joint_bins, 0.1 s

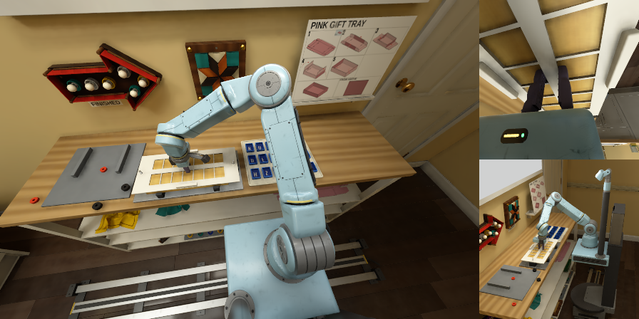R joints -2 51 67 109 -76 72 -16, 400 338 59, 2 0 -100, -100 0 -2, 22. Torso joints 495. Base. Camera 13 175 614, 59 -8 -80, -13 -99 0

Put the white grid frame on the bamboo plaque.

128 128 128 127 128 128 128 113 128 128 128 128
